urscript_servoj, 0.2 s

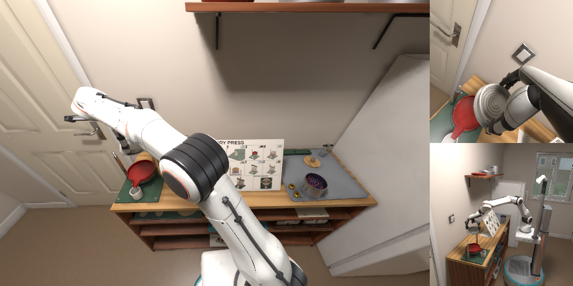R joints -49 32 62 -53 75 38, 612 496 309, 0 -2 -100, 100 -2 0, 115, tips 22 -1 178, 34 136 179, 9 136 178, -14 60 80, -31 60 73. Torso joints 519. Base. Camera 26 152 774, 75 -7 -65, -9 -100 0
servoj([-0.8572, 0.5661, 1.0888, -0.9281, 1.3151, 0.6602])
rq_move(39)
set_thumb([0.022, -0.001, 0.178])
set_index([0.034, 0.136, 0.179])
set_middle([0.009, 0.136, 0.178])
set_ring([-0.014, 0.060, 0.080])
set_little([-0.031, 0.060, 0.073])
set_torso([0.519])
set_base([0.000, 0.000, 0.0000])

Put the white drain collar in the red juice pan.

servoj([-0.8807, 0.6323, 1.0902, -0.9312, 1.2487, 0.7488])
rq_move(66)
set_thumb([0.023, 0.045, 0.176])
set_index([0.032, 0.114, 0.181])
set_middle([0.009, 0.111, 0.176])
set_ring([-0.014, 0.061, 0.079])
set_base([0.000, 0.000, 0.0002])
